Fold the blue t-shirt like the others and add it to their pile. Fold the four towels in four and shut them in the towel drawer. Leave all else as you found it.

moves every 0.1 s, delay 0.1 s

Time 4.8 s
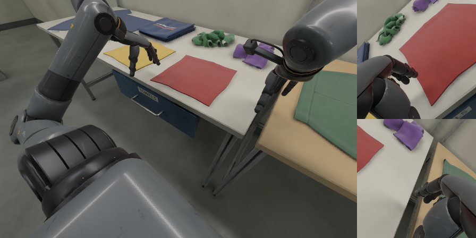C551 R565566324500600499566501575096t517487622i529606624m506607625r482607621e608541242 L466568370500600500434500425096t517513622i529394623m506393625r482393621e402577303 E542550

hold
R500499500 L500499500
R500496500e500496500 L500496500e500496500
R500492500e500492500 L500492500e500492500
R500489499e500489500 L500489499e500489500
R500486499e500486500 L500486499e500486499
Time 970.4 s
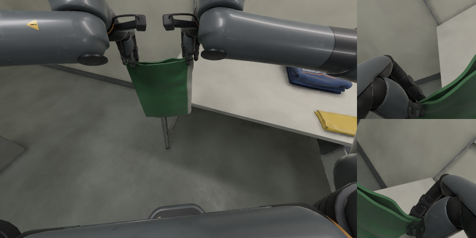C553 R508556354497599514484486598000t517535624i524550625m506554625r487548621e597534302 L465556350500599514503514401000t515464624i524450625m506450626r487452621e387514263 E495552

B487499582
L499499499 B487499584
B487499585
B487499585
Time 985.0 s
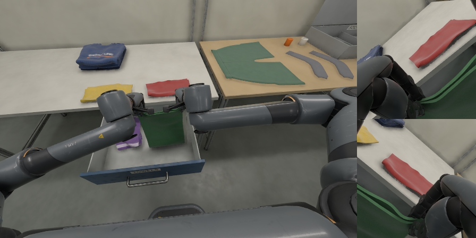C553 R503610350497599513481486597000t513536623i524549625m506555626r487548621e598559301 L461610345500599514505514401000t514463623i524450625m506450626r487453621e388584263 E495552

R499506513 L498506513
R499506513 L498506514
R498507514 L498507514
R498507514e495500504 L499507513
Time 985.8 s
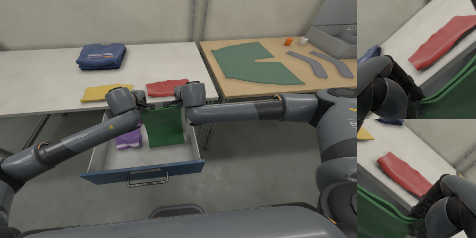C553 R501617361497599514481485597000t513536623i524549625m506556626r487548621e594562304 L459616356500599515505515401000t514463623i524450625m506450626r487453621e391586267 E495552

R498509511 L498509511502500500500
R498510511501500501500 L498510511
R499511510502500501500 L499511510502500500500
R499512509502500500500 L499511509
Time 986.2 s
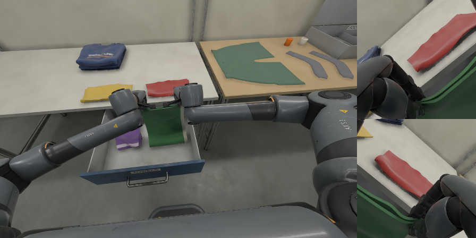C553 R501621366496599516481483597000t513536623i524549625m506556626r487548621e592565304 L459621361500599517505517402000t514463623i524450625m506450626r487452621e393588268 E495552

R499512509502500500500 L499512509502500500500
R499512509 L499512509
R499512508502500500500 L499512508502500500500
R500513507502501500500 L499513507
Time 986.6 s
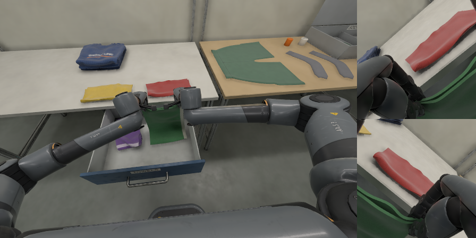C553 R500626370496598519481481596000t513536623i524549625m506556626r487548621e590568305 L458626365500598519505519402000t514463623i524450625m506450626r487453621e394590268 E495552

R499513506502500501500 L499514506502501501500
R499513506502500501500 L499513505
R500513505502500500500e496505501 L499512504502500500500
R500513503502500500500 L499512504502500500500e502504499
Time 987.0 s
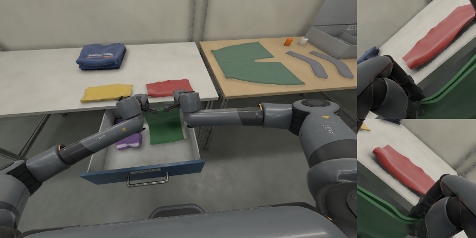C553 R500632373495598522481478596000t513536623i524549625m506556626r487548621e588571305 L458632368499598522505522402000t514463623i524450625m506450626r487453621e396592268 E495552

R500509502 L500510502502500500500e501502500
R500507502 L500507502
R500504501501500500500
L500501500
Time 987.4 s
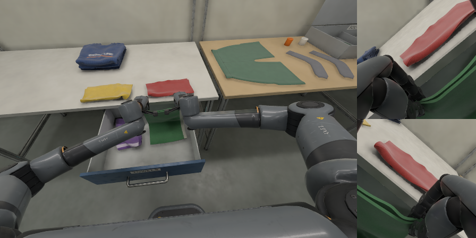C553 R500636375495597523481476595000t513536623i524549625m506556626r487548621e587573305 L457636369499597524505524403000t514463623i524450625m506450626r487453621e396593268 E495552

hold
hold
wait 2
R500502498 L500502498
R500504497 L500505496501500499500
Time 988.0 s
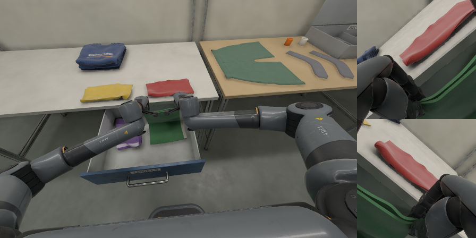C553 R500636374495597524481476595000t513536623i524549625m506556626r487548621e587573304 L458636369499597524505524403000t514463623i524450625m506450626r487453621e396593267 E495552

R500507495500500499500 L500507495
R501509493500500498500 L500509493500500498500
R501511492500500498500 L500512492500500498500
R500513491500500498500 L500513491501500498500
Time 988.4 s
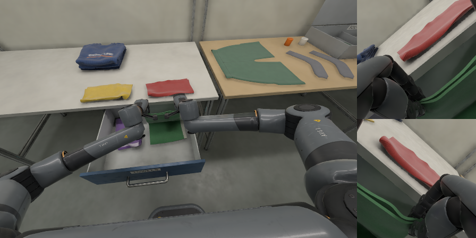C553 R500640372497597524480476595000t513536623i524549625m506556626r487548621e587575304 L458640366501597524506524403000t514463623i524450625m506450626r487453621e396595264 E495552

R501513491 L501513490
R501513491500501499500 L501513490500500499500
R501513490500501498500 L501513490500500498500
R501512490e499504498 L501513491
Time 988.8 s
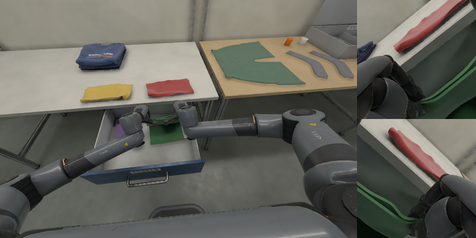C553 R500646368500597524481476595000t513536623i524549625m506556626r487548621e587579302 L458646362503597525506525403000t514463623i524450625m506450626r487453621e396598260 E495552

R501513490500500499500e500503498 L501513490500500499500
R501513490 L501512490500500499500
R501513490500500499500 L501513490500500498500
R501512491500500498500 L501513491
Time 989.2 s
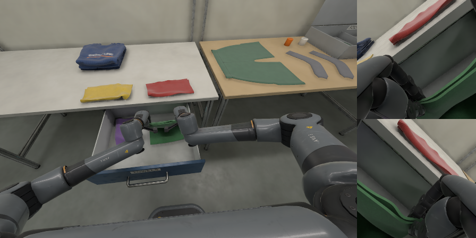C553 R501652363501597524480477595000t513536623i524549625m506556626r487548621e586581301 L459652358505597525507525403000t514463623i524450625m506450626r487453621e396600256 E495552

R501512490 L501513490500501499500
R501512490500500498500 L501512490499501499500
R501513490 L501512490499500498500e499502493
R501513490499500499500 L501512490e499502493
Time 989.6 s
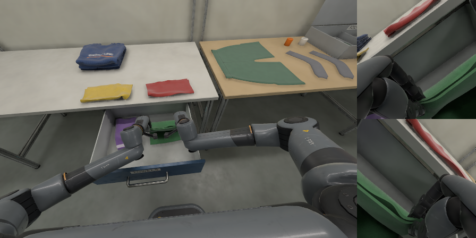C553 R501657359504597524480477595000t513536623i524549625m506556626r487548621e586584300 L459657354508597524507524403000t514463623i524450625m506450626r487453621e396602253 E495552

R501513490499500499500 L500513490500500499500
R501512491499500499500 L501513490499500499500
R501511491499500499500 L501511491
R501510492499500499500 L501510492499500499500
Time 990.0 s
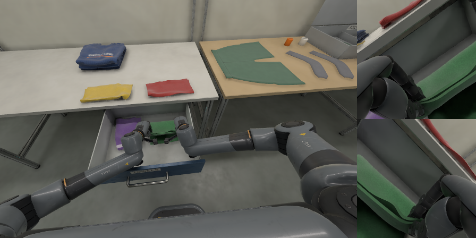C553 R502662355505597523479479595000t513536623i524549625m506556626r487548621e586587298 L460663350509597524507523403000t514463623i524450625m506450626r487453621e397603249 E495552

R500508494e498501500 L501508494
R500505496499500500500 L501505496499500500500
R500502498 L500503497
L500501499
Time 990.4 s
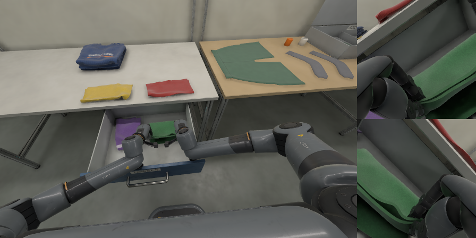C553 R502665353506597522479480596000t513536623i524549625m506556626r487548621e585588298 L460665348509597522508522403000t514463623i524450625m506450626r487453621e397604248 E495552

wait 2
R500500500
R500501500 L500501500
R501502500 L501502499
R501504500 L501503499
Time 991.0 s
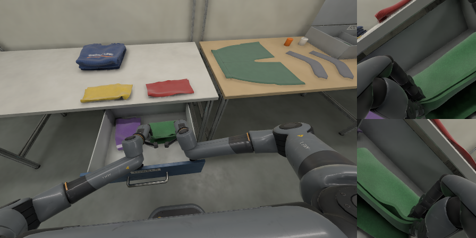C553 R502666353506597522479480596000t513536623i524549625m506556626r487548621e585588298 L460666348509597522508522403000t514463623i524450625m506450626r487453621e398604248 E495552

R502505500 L502504499
R502506500 L502506498500501500500
R503507501501500500500 L503509497500501500500
R503508502 L502513495
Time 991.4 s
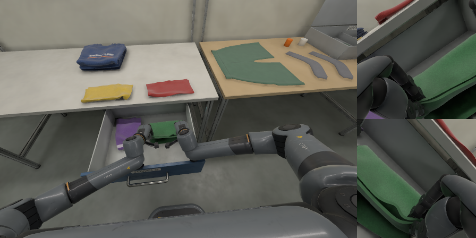C552 R503668353505597523479479595000t513536623i524549625m506556626r487548621e585589298 L461665349510596525507524403000t514463623i524450625m506450626r487453621e398605249 E495552

R499501502499500500500 L500502502499500500500
hold
hold
hold
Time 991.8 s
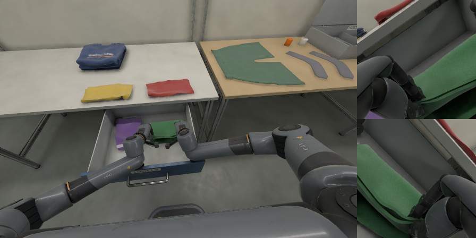C553 R503668353505597522479480596000t513536623i524549625m506556626r487548621e585589297 L461666348510597523507523403000t514463623i524450625m506450626r487452621e398605248 E495552

hold
hold
L499500500
R499500501
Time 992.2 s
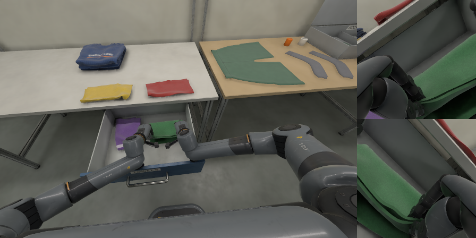C553 R503668353505597522479480596000t513536623i524549625m506556626r487548621e585589297 L461665349510597524507523403000t514463623i524450625m506450626r487453621e398605248 E495552

R499499501499500500500 L500500499499500500500
R500497502498500499500 L500499499498500500500
R500496504496500499500 L499498500496500499500
R500496505495501499500 L499498501495500499500
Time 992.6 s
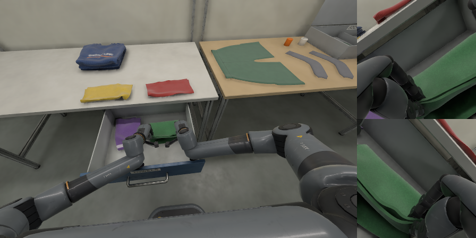C553 R503667354506598519479483596000t513536623i524549624m506556626r487548621e585588298 L461665348510597520507520402000t514463623i524450625m506450626r487453621e398604249 E495552

R500496504495501499500 L499499501494501500500
R500497503494501499500 L500500500493501500500
R501499502493501499500 L500499500493501499500
R501500501493501499500 L500499500493501499500
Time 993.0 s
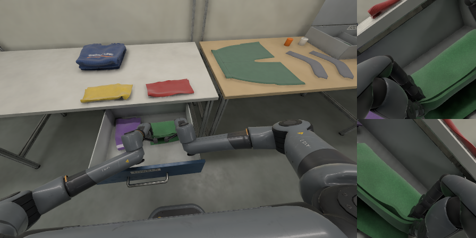C553 R503666355508599509480492598000t513536623i524549624m506556626r487548621e584586300 L461665348511599511506510401000t514463623i524450625m506450626r487453621e396602253 E495552

R500500501493500499500 L500500501493500499500
R501500501493500499500e497492506 L500501501493500499500
R501501500494501499500 L500501501493501500500
R500501500495501499500 L500500500494501500500
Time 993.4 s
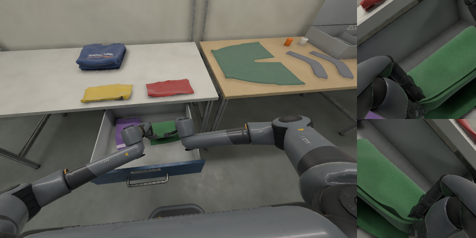C553 R503666355509600499481502598000t513536623i524549624m506556626r487548621e583583302 L461666348513599500505499400000t514463623i524450625m506449626r487453621e396599257 E495552

R500501500495501500500 L500500500495501499500
R500500500497500500500 L500501500
L500501500499500500500
R500500499499500500500
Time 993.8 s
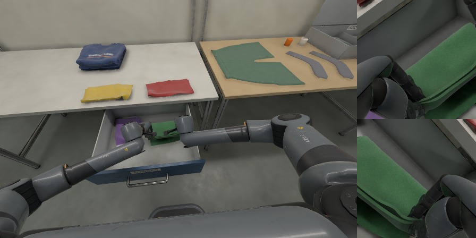C553 R503667354509599495481507598000t513536623i524549624m506556626r487548621e582583303 L461666348513599495504495400000t514463623i524450625m506449626r487453621e396598259 E495552

L500499500
R501500500
R500500500
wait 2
R500501500 L499501500
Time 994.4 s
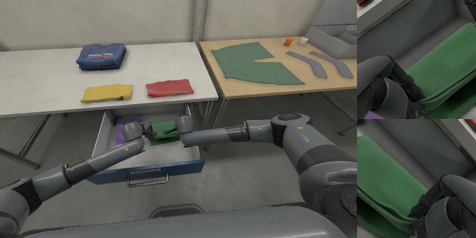C553 R503667354509599494481508598000t513536623i524549624m506556626r487548621e582583303 L461666348513599495504495400000t514463623i524450625m506449626r487453621e396598259 E495552

R501502500 L500502499
R501503499 L500503499
R501504499500500499500 L501504499499500500500
R501505499 L501505499
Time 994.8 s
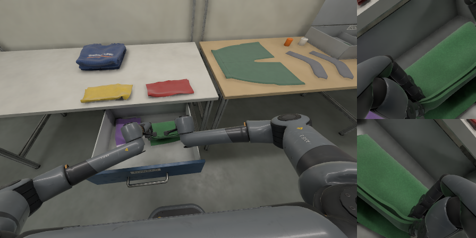C553 R503668354510599494481507598000t513536623i524549624m506556626r487548621e582583302 L461667348513599495504494400000t514463623i524450625m506449626r487453621e397599259 E495552

R501505499 L500505499
R501505499 L500505499
R501505499 L501504499
R501504499 L501504499
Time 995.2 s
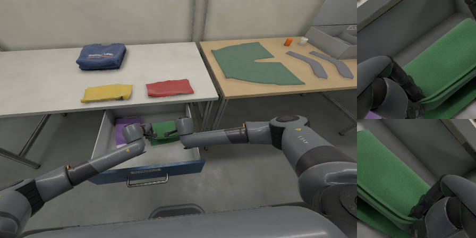C553 R504670354510599494481508598000t513536623i524549624m506556626r487548621e581584302 L462669347513599495505494400000t514463623i524450625m506449626r487453621e397600259 E495552

R501504499 L501504499
R501503500
R501502500 L500502500
hold
